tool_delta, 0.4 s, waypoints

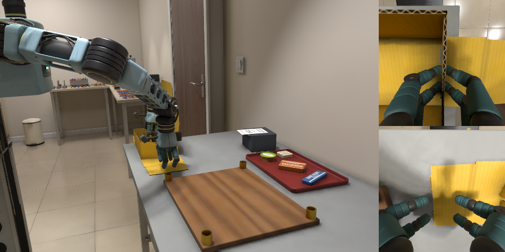R -93 379 965, -3 100 8, -29 -9 95, 40, tips 19 -28 112, 19 28 113, -19 28 113, -19 -28 113. L -199 381 1324, -15 99 -4, -29 0 96, 0, tips 19 8 130, 19 -5 130, -19 -5 130, -19 7 130. Base. Camera 401, -1 24 97, 100 4 0

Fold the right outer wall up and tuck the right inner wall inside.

R498497510500500500501t500500499i500501500m500500500r500500500 L499502513500504500500t500485493i500522487m500525485r500474486 B500500500
